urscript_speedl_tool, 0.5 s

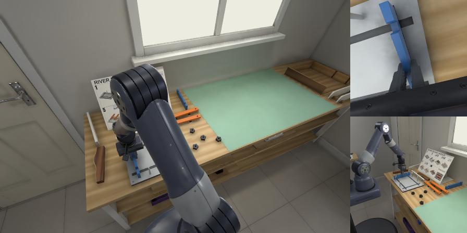R -205 701 415, -1 100 1, -92 0 -39, 12. Base. Camera 1524, 0 71 71, 100 0 0

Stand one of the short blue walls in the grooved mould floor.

speedl(in_tool([0.004, -0.001, 0.012, 0.00, 0.00, 0.00]), a=5)
rq_move(255)
set_base([0.000, 0.000, 0.000])
